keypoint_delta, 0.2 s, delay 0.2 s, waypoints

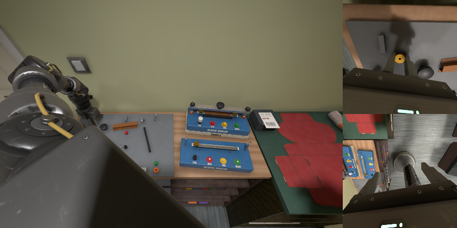R 428 234 -16, 0 100 0, 23 0 -97, 110. L -472 727 570, 1 100 0, 98 -1 -21, 24. Head 40 49. Camera 1600, 0 75 66, 100 0 0

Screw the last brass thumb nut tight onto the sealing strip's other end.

R500500500500500501501500501 L508478499493500500505499498 E496501
